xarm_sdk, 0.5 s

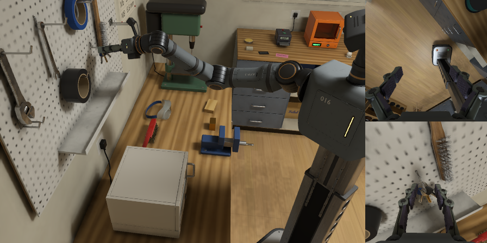R 563 -726 633, 52 -81 -28, -83 -41 -37, 42. L 403 336 512, 0 0 -100, 0 -100 0, 106. Camera 1007 326 1146, -48 -62 -62, -79 61 1
right.set_servo_cartesian([563.2, -725.7, 632.5, -126.6, -62.4, -113.6])
right.set_gripper_position(339)
left.set_servo_cartesian([402.6, 336.2, 511.9, -180.0, 0.1, 0.0])
left.set_gripper_position(850)

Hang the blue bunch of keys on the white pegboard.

right.set_servo_cartesian([562.9, -726.4, 633.2, -126.7, -62.4, -113.6])
right.set_gripper_position(532)
left.set_servo_cartesian([402.2, 336.1, 512.0, -180.0, 0.0, 0.0])
